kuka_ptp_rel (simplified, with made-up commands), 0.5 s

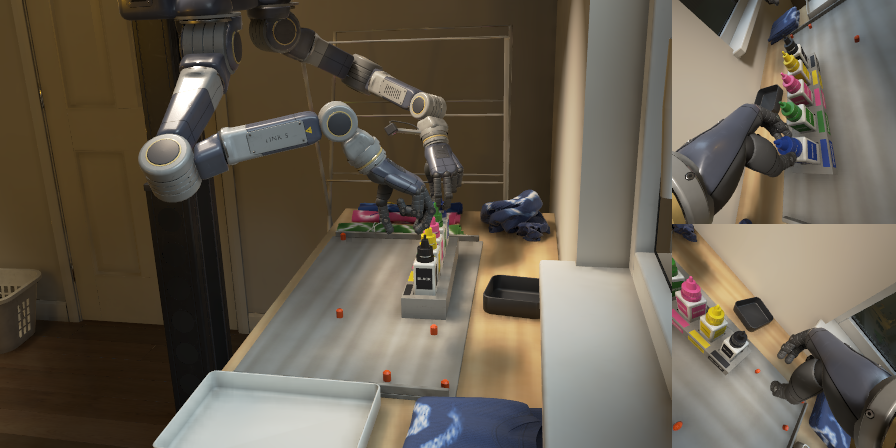R joints 85 53 -91 106 52 -62 4, 464 -298 226, 0 0 -100, 97 26 0, 37, tips 15 21 124, 24 72 125, 6 73 125, -10 40 66, -21 39 59. L joints 44 62 -100 83 81 -45 -32, 492 87 152, 0 2 -100, -40 92 1, 22, tips 16 -29 124, 24 -65 125, 5 -66 124, -10 -41 58, -21 -40 52. Torso joints 734. Base. Camera 652 -1601 674, -22 92 -32, 97 22 -5

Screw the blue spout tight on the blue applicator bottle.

R: PTP_REL {A1 0.14, A2 -0.14, A3 -0.17, A4 -0.10, A5 -0.08, A6 0.18, A7 -0.15}
R: GRIP(36.7)
L: PTP_REL {A1 -19.71, A2 3.10, A3 9.89, A4 -28.57, A5 22.57, A6 -32.50, A7 -62.07}
L: GRIP(7.2)
L: SET_ring({ring_x -0.6, ring_y -1.9, ring_z -1.9})
L: SET_little({little_x -0.4, little_y -0.9, little_z -1.0})
SET_torso({t1 1.3})
